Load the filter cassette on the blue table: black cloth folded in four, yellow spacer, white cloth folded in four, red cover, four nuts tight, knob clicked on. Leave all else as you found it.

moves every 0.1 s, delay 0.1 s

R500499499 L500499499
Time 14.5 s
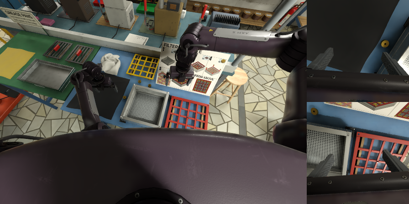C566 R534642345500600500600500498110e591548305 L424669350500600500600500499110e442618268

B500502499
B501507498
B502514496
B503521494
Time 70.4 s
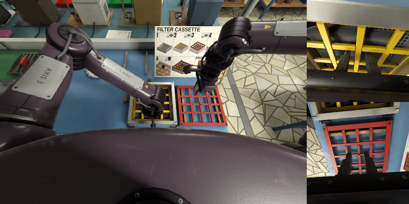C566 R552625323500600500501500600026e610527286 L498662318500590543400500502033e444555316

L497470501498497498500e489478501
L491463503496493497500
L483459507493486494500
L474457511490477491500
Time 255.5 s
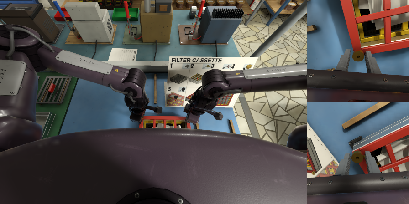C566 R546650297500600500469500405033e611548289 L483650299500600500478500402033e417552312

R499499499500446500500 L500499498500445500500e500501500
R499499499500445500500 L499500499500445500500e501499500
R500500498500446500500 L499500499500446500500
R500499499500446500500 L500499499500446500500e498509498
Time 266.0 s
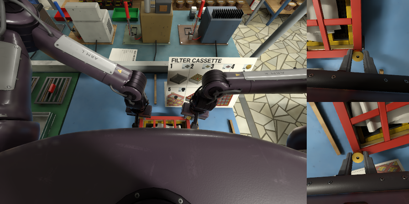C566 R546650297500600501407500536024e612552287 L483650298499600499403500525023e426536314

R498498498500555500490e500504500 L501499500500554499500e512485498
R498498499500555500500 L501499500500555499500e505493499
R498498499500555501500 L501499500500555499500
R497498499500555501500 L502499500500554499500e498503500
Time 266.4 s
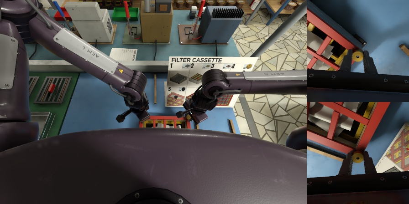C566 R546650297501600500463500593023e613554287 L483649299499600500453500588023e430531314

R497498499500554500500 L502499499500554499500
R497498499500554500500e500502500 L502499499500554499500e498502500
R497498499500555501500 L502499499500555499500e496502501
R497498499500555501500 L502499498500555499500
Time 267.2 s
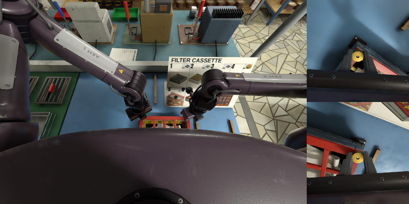C566 R546650297501600499596499528023e613558285 L483650299500600500592500539023e430530313

R498498499500468500500e498496504 L499499498500468500500
R499499499500449500500 L498500499500449499500
R498499500500445500500 L498500500500445500500
R499500499500445500500e500494503 L499499499500445500500
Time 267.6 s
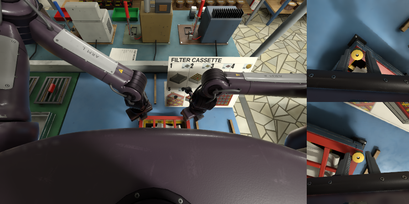C566 R545650297500600499586500552033e613557286 L483650299500600500579500561033e428533314

R500500499500445500500 L500499498500445500500
R500499499500446500500 L499500499500446500500
R500499499500446500500 L499500499501446500500e493512500
R499499499501445500500 L499500499501445500500
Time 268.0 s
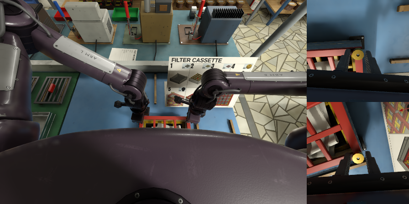C566 R546650297500600499519501598033e613556286 L483649299500600500508500600033e424539314

R499500499501445500500 L499500499500445500500
R499500499500446500500e499495503 L499500499500446500500
R499499499500446500500 L500499499500446500500e496509499
R500499499500445500500 L500499499500446500500
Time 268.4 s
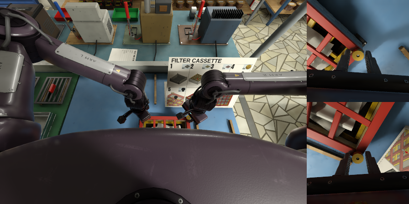C566 R545650297500600500441500581033e613554287 L483650299500600500432500573033e421545313

R500499499500445500500 L500499499500445500500
R499499499500446500500e499494503 L499500499500445500500
R499499499500446500500 L499500499500446500500
R499499499500445500500 L499500498500446500500
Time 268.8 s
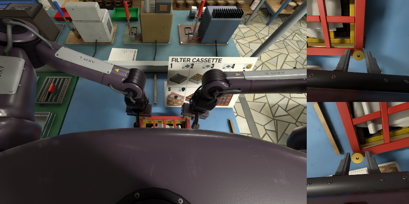C566 R545650297500600500401500511033e612552288 L483650299500600500400500499033e418550313

R499499499500445500500e498494503 L499499499500445500500e500502499
R499499499500446500500 L500499499500445501500e503495502
R499500499500446500500 L500499499500446501500
R500500499500445500500 L500500499500446500500e499500500
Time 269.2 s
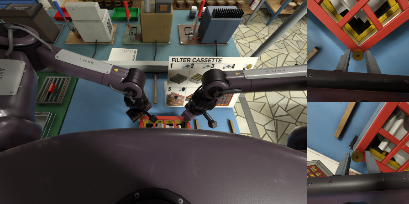C566 R545650297500600500425500434033e611549289 L484649299500600500433500425033e418552312

R500499499500445500500 L499500499500445500500e500495501
R499499498500446500500e497493503 L499499499500446500500
R499499499500446501500 L499499498500446500500e499502499
R499499499500446500500 L499500499500445500500e501498500
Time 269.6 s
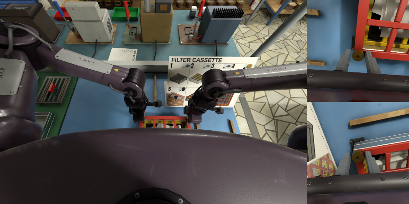C566 R545650297500600500498500400033e610547290 L483649299500600500510500400033e417552312

R500500499500446500500 L500500499500445500500
R500500499500445500500 L500499499500446500500
R499499499500449500500e497491503 L499499499500450500500
R499499499500469500500 L499500499500469500500
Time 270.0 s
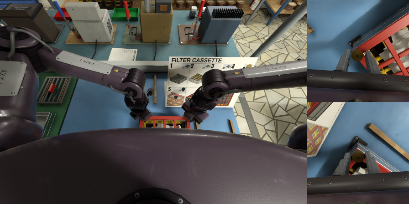C566 R546650297500600500572500431033e610544291 L484650299500600500580500440033e416554312

R499499499500489500500 L499500499500489500500
hold
R500499499500500500467 L500499499500500500467
hold
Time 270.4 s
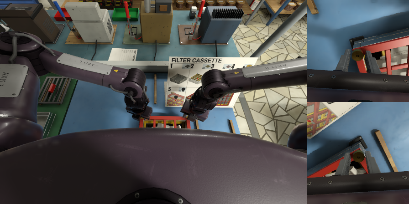C566 R545650297500600499589500454033e609543291 L483650299500600500594500465033e416556311

hold
R499500499
L499500499
hold
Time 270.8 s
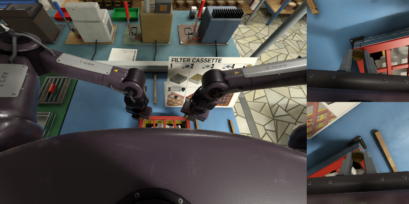C566 R546650297500600499589500454024e609543291 L483650299500600500594500465024e416556311

hold
hold
R498500499501523500500 L501500499500523500500e503495502
R498500499500547500500 L501500499500546499500
R498500499500555500500 L501500499500554499500e504489502
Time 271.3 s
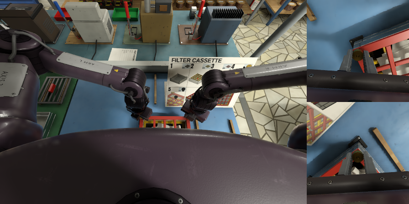C566 R546650297500600500576500435024e609543291 L483650299500600500583500444023e416555312

R499500499500555500500 L500500499500556499500
R499500499500555500500 L500500499500556499500
R499500499500556500500e502505498 L500500499500555499500e505488502
R499500499500555500500 L500500499500555499500
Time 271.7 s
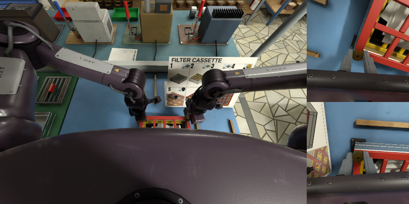C566 R546650297500600500502500400024e611547290 L483650299500600500514500401023e418550313

R499500499500555500500 L500500499500555499500
R499500498500555500500e502505498 L500500499500554500500e506488501
R499499498500555500500 L500500499500554500500
R499499498500555500500 L500500499500555500500e508487501
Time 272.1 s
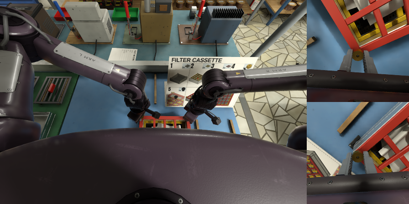C566 R546649297500600500427500431024e612548289 L483649299500600500436500423023e421544313

R499499498500555500500 L500499499500555500500
R498499498500554500500e500504500 L500499499500555500500e509486501
R498499498500554500500 L500499499500555500500
R498499498500555500500 L501499500500555500500
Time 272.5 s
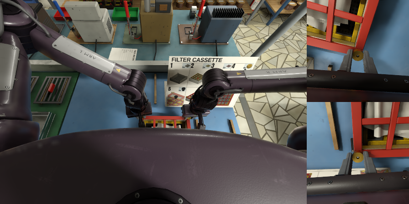C566 R546649297500600500400500507024e612551288 L483649299500600500400500496023e424539314

R498499498500555500500e500504500 L501499500500554500500e511485500
R498499499500555500500 L501499499500554500500
R498499499500556500500 L501499499500555500500
R498499499501557500500 L501499499500556500500e504497500
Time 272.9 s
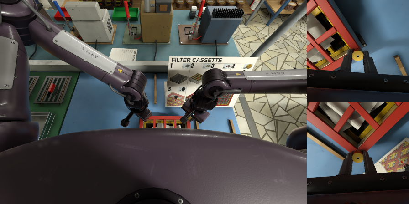C566 R546649297501600500437501578023e613553287 L483649299500600500429500570023e428532314

R498499499501557500500 L501499499500556500500
R499499500500557500500e500502499 L500499499500556499500e500500499
R500500499500557500500 L500499499500557500500e499500500
R499500499500556500500 L499499499500557500500e497503500
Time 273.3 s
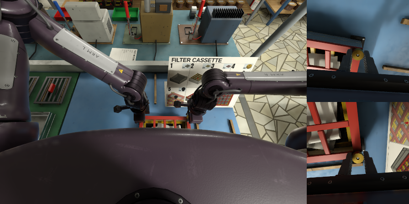C566 R546649297500600500516500599024e613555286 L483649299500600500503500600026e430531314

R499500498500556500500 L499499499500557500500
R499500498500556500500 L499500499500556500500e500499500
R499500498500552500500 L499500500500552500500e499502500
R499499498499532500500 L499499500500533500500
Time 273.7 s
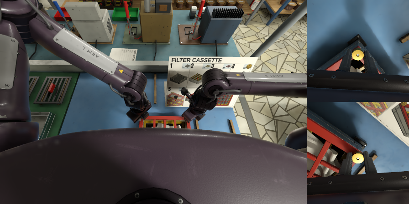C566 R546649297500600500583500555024e613557285 L483649298500600500576500565026e430531314

R498499498499512500500 L499499500500512500500
R498499498
hold
R498499498500503501500 L500499499501502499500
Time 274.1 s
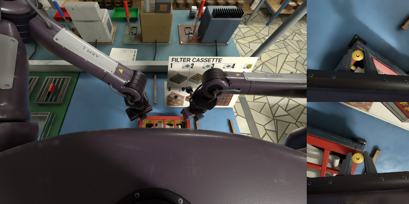C566 R546649297501600499592500539024e613558285 L483649299499600500587501549024e430531313

R498499498500515501500 L500499499501514499500
R498499498500525500500 L500499499500524500500
R498499498500519500500 L500499500500517500500
L500500500500507500500
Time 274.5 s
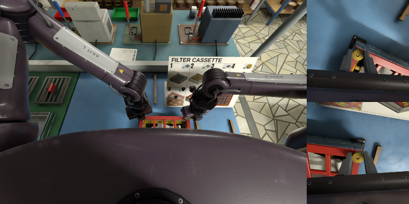C566 R546649297500600500598500517025e614558285 L483649299499600500596501529024e431529313

hold
hold
R498500499500508501500
R498500499500514501500
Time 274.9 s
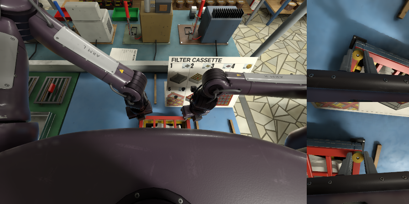C566 R546649297500600500599500513025e614558285 L483649299499600500596501527023e431529313

R498500498500511500500
Re499497503
hold
hold
